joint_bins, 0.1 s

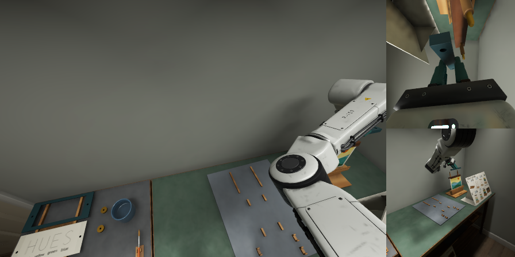R joints 0 57 56 76 107 71 -168, 890 -428 321, -4 -72 -69, 94 21 -27, 23. Torso joints 600. Base. Camera 522 195 721, 68 0 -73, 1 -100 0

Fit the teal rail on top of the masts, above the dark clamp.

129 129 128 126 127 128 130 34 128 128 128 128
